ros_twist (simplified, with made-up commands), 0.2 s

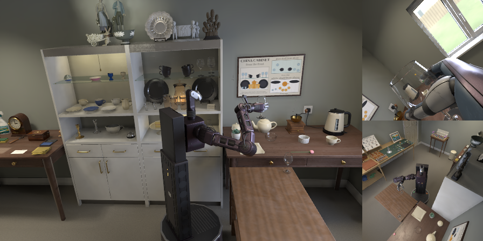R 463 -254 1273, 80 60 -9, 60 -80 0, 57, tips 12 5 106, 17 78 107, 3 73 105, -11 73 102, -23 75 92. Base. Camera -724 -1503 1790, 39 85 -35, 90 -44 -6

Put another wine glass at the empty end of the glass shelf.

twist: {linear: {x: -0.137, y: 0.085, z: 0.038}, angular: {x: 0.00, y: 0.02, z: 0.03}}
gripper: {position: 0.043}
thumb: {thumb_x: 0.000, thumb_y: 0.000, thumb_z: 0.000}
index: {index_x: 0.000, index_y: 0.000, index_z: 0.000}
middle: {middle_x: 0.000, middle_y: 0.000, middle_z: 0.000}
ring: {ring_x: 0.000, ring_y: 0.000, ring_z: 0.000}
little: {little_x: 0.000, little_y: 0.000, little_z: 0.000}
cmd_vel: {linear: {x: 0.000, y: 0.000}, angular: {z: 0.00}}
